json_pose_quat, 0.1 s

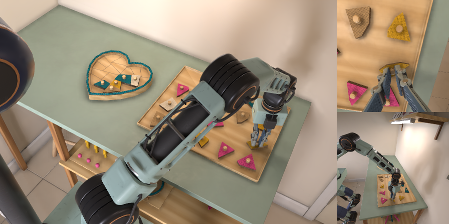R 579 -205 38, 0 0 -100, 42 -91 0, 13. Base. Camera -196 -251 974, 58 30 -75, 50 -87 4
{"arm": {"position": [0.579, -0.205, 0.038], "rotation": [0.001, 0.976, 0.217, 0.001], "gripper": 0.013}, "base": [0.000, 0.000, 0.000]}

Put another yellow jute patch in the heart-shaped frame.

{"arm": {"position": [0.580, -0.204, 0.049], "gripper": 0.000}}
